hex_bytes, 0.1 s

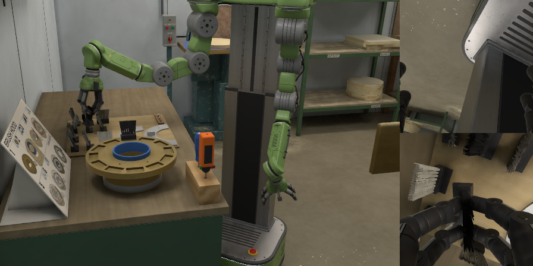R -459 600 1736, -12 99 -9, 79 15 59, 2, tips 19 -8 146, 18 9 146, -18 9 146, -18 -9 145. L 385 1021 1753, 23 85 48, -97 23 6, 126, tips 18 74 147, 18 -74 147, -18 -74 147, -18 74 147. Base. Camera 1577, 1 37 93, 100 -2 0

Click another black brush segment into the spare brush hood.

73281472D8067EF792FFF800800800800800800800800800800800800800800800800800800000800800800800800800800800800800800800800800800
